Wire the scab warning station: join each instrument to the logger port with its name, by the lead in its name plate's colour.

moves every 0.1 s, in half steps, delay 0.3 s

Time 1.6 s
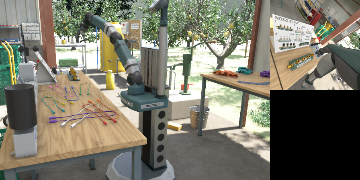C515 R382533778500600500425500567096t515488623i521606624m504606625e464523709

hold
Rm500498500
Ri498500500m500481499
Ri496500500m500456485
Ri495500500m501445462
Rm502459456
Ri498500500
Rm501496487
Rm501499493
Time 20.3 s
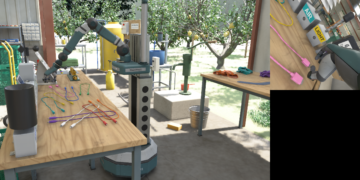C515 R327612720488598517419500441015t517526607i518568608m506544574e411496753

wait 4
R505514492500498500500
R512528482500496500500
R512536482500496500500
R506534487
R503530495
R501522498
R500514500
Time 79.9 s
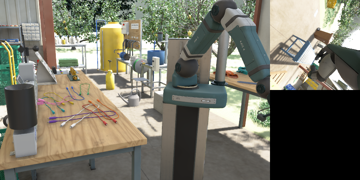C515 R631584401474547416596519481013t517527606i517566608m506544575e592485503

R496500499501502498500t500499500i500502500
R474498493503510492500
R449496486507518485500
R431494481509526479500
R423494483510528478500
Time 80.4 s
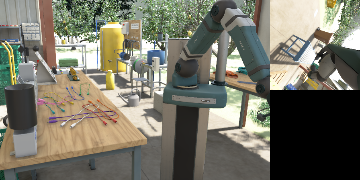C515 R630584401473548416596518479014t517527606i517567608m506544575e591485503

R418494483508530477500
R415494483509530475500
R413496484508532477500
R409496486508532477500
R405498488505532477500
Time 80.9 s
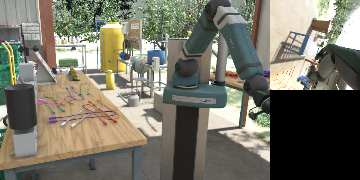C515 R612583397465559427591503458015t517526606i517568608m506544575e585484503

R401500488504532479500
R393502488504532479500
R389504490504534479500
R383506496501534479500
R383506500500534481500
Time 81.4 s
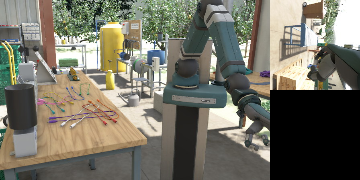C515 R588583395460571442575489435015t517526606i517568608m506544575e577482502

R382508502500532481500
R381508506499532483500
R381510511499532483500
R380510515499532483500
R383510519498532484500
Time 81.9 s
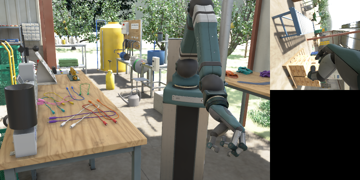C515 R560585395459579455550478416015t517526606i517568608m506544575e567483501

R383508522498532484500
R383508526496532483500
R382508531496532483500
R386508536495532485500
R386508540494532484500
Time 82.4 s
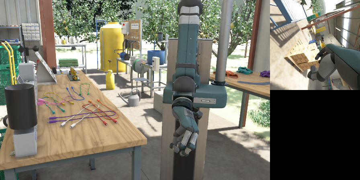C515 R531587399460585466521472406015t517526606i517568608m506544575e557484501

R388508544494532484500
R390508548494532484500
R392508552493532486500
R394508557493532486500
R396508561493532486500
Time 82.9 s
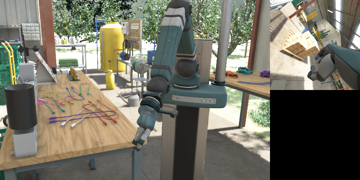C515 R503590409464589472489466406015t517526606i517568608m506544575e547485503

R398506565492532487500
R400506569490532486500
R404508571490532486500
R406508575490532486500
R408508579489532488500
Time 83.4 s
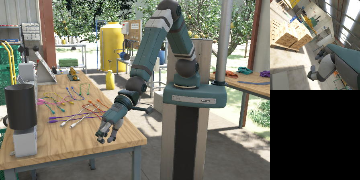C515 R478592423468592475459463417015t517526606i517568608m506544575e537486508

R412506581489532488500
R414506585489532488500
R416506589488532490500
R420506594488532490500
R426506595488532490500
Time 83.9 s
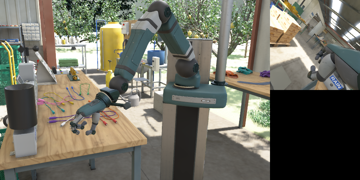C515 R455594442473593475433463436015t517526606i517568608m506544575e527487514

R430506597487532491500
R433508600487532491500
R434508602485534490500
R440506604485532493500
R443504606485532493500
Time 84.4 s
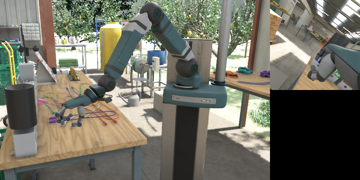C515 R437595465473592471415464463015t517526606i517568608m506544575e520488522

R448504609485532493500
R450506610484532495500
R454506611484532495500
R458506604486530496500
R473504571491520496500
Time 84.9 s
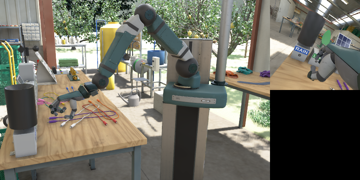C515 R422597491471590467406467493015t517526606i517568608m506544575e513489531

R488502530
hold
hold
hold
hold
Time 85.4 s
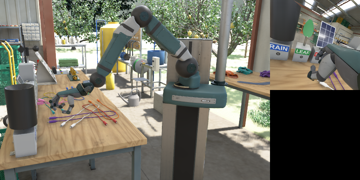C515 R415598507468588464405471512015t517526606i517568608m506544575e509490539

R483502541494512498500
R463506583488524497500
R450510606483532496500
R449512605482530498500
R449512605484530499500
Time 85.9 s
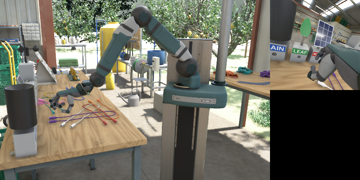C515 R413598513467587464406472518015t517526606i517568608m506544575e509490540

R446512605484530499500
R443516606484528499500
R442518603484528499500
R443518602484528499500
R445516603484526502500
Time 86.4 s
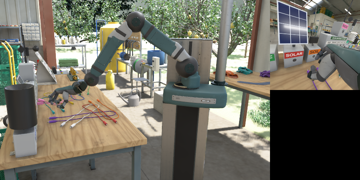C515 R399601538459582461414479546015t517526606i517568608m506544575e502496550

R449518605484526502500
R452518607484526502500
R458518609484526502500
R464518610486526503500
R470520612486526503500
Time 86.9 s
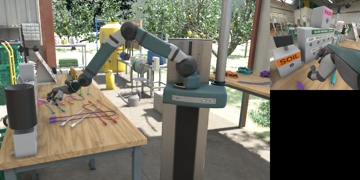C515 R384605564449576460427487567015t517526606i517568608m506544575e495507560

R476520611486524503500
R482516601488522504500
R488514588490520505500
R493510569491516503500
R496510554494512501500
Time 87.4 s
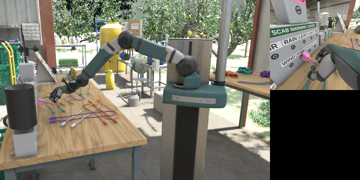C515 R376610591440570462444496583015t517526606i517568608m506544575e491519571

R498504532497506501500
hold
hold
hold
R500500500
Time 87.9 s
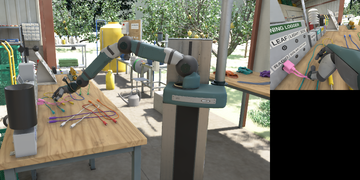C515 R374612604435567465453500588015t517526606i517568608m506544575e490526578

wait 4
R501500498
hold
hold
hold
R485480493497498491500
R469460485494496480500
R465450477491496473500
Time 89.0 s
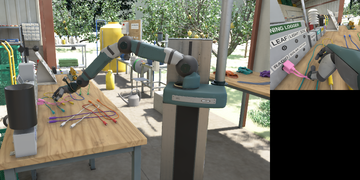C515 R374612604435567465453500588015t517526606i517568608m506544575e490525578

R470458473491496470500
R478480471492494468500
R487508468492494471500
R497530472493496474500
R502538475495496478500
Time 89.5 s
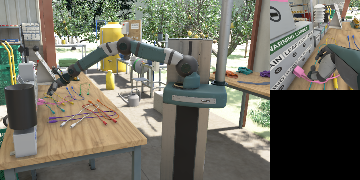C515 R368604599450576459452515586015t517526606i517568608m506544575e489526576

R505534477496496483500
R506528480496498488500
R505516489497500493500
R502506497499500497500
hold
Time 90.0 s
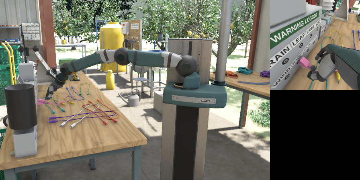C515 R368611592467582454453528583015t517526606i517568608m506544575e486540574

hold
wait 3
R507482514508490498500t500502499i500498499m500500499
R518464528516480498500t500509498i501492497m500500497
R526452536523472498500t500504499i500496499m500500499
R533456538524470496500t501510497i502491497m500500498
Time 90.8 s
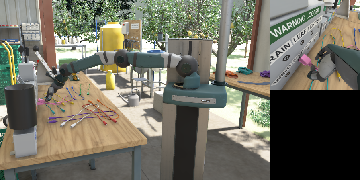C515 R368612591469583453453530583015t517526606i517568608m506544575e485543573

R536464540525470495500t500496502i499503502m500500502
R538474541525470495500t500495502i499504502
R542480539527468496500
R544486538527470496500
R547490538525470495500
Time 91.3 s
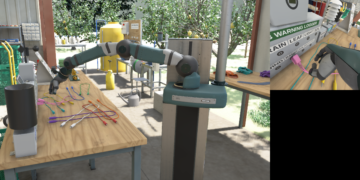C515 R375603600481591463436517575003t518534604i519561605m506543572e489529577

R547494538526470493500
R548496536526470493500
R552498534526470493500
R555498533526470493500
R556500534526470493500
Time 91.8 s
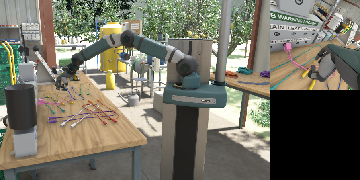C515 R387600611492598481418504557012t517528606i517566608m506543574e494516580

R558502533526472493500
R560504532527472491500
R560504529527472491500
R560504529527472491500
R562506529525472490500
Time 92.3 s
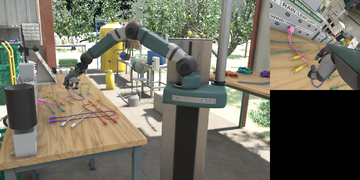C515 R401600620500600504406498534012t517528606i517566608m506543574e501506582

R565510525526472489500
R566514524526472489500
R567518522526472489500
R565524521526472489500
R565532518525474490500
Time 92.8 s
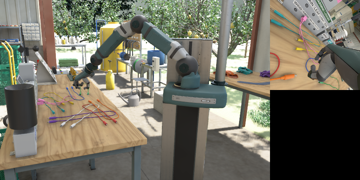C515 R417602628503596528400501510012t517528606i517566608m506543574e508498583

R560534515523478491500
R553532510520480491500
R544526509517484492500
R533520507512488493500
R518510505
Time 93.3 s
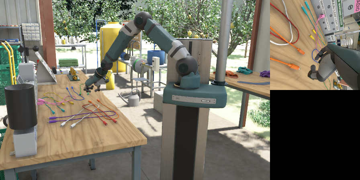C515 R433608633502587549401510488012t517528606i517566608m506543574e512494585

R506504502501498498500
hold
R500500500500500500500
hold
hold
hold
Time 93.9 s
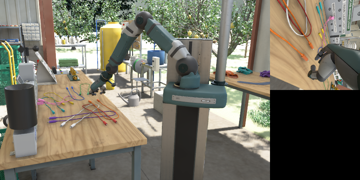C515 R440612635501582557403516480012t517528606i517566608m506543574e513493586

R503508492506498509500
R505516484511498517500
R507524478512498522500
R506526480512498522500
R505530484511498517500
R504532491506498509500
R502530497504500505500
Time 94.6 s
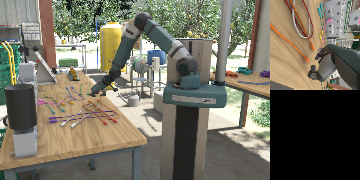C515 R440615632491578562402506479012t517528606i517566608m506543574e512494586

R501524498
R500514500500500500500
hold
hold
hold
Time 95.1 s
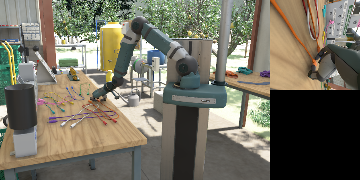C515 R441622631485574566402500478012t517528606i517566608m506543574e508500587

Rt501505500i501495500
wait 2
Ri500495500
Ri500495500
Rt500502500
Ri500499500
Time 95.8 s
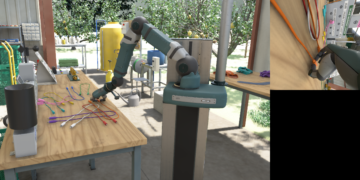C515 R440622631485574565402500478006t518532606i518562608m506543574e508500587

Rt500500499i500499499m500500499
Rt501502498i501496498m500500497
Rt501503498i501495497
Ri501495498m500500497
Rt500504499i501495498m500500497
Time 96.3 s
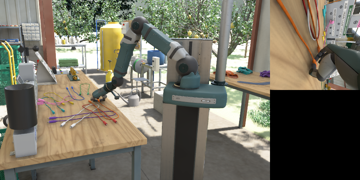C515 R440622630485574565402500478003t517533606i518560608m506543574e508500587

Rm500500497
Rm500500497
Rm500500497
R502498501t500506498i501492497m500500497
R502478501t501516492i503484491m500501498
R498456499501498498500t503524485i505477483m500501498
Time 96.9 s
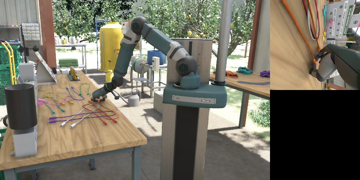C515 R440622631485574565402500478002t518534605i519559607m506544568e508500587

R484440487506490494500t503521487i505480485m500501498
R469440475509482489500t502518490i504481488m500500497
R456454464514474485500t501514493i503485491m500500497
R452470460516470482500t501514492m500501498
R450480456518468483500t501516491i504484489
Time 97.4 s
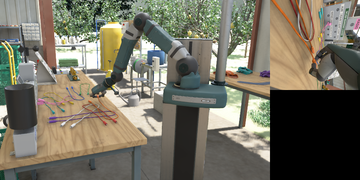C515 R439613629485573567403503474002t518535606i518558608m506545564e511495585

R452484452517468485500t501514492i503485490
R453488451517468485500t501517490i504482488m500500501
R454490449517468485500t501516491i504484489
R456492447517468485500
R455492444516468487500t501519488i504481486
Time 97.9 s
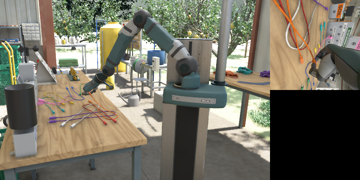C515 R427606619476565572415522452002t518535606i519558609m506546562e511492578

R456494443516468487500t502522486i505479484
R459496442516468487500t502519488i505481486
R462496442518468488500t502522486i505479484
R461496439517466489500t503524484i506476481
R462496437517466489500t503527481i506475478
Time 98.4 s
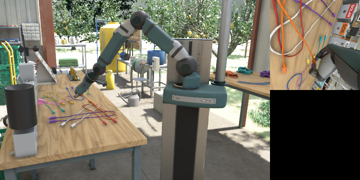C515 R415604606464558573435540435002t518535606i518558609m506545563e507493572

R463498436517466489500t504529478i507473475
R466498435517466489500
R467500433517466489500
R469500434515466491500
R471502431515466491500
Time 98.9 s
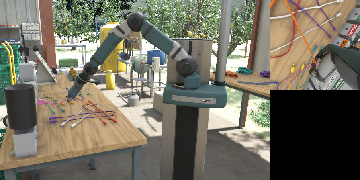C515 R405603590448552568461557427002t518535607i519558609m506545563e504496565

R474504430515466491500
R475504429515466491500
R476508427515466491500
R479512426515464491500
R479516426514466493500
